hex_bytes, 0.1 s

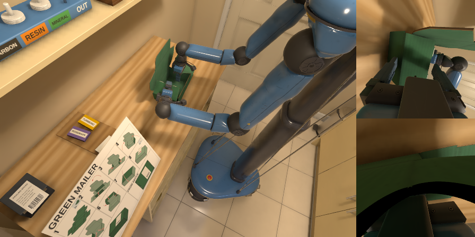R 79 873 916, -1 100 0, 35 0 94, 7. L 9 777 711, 5 46 89, 16 -88 44, 94. Base. Camera 889, 7 82 57, 100 -9 0

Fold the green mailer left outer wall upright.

800800800800800800FF181880D85478D7F37E86CF800800800
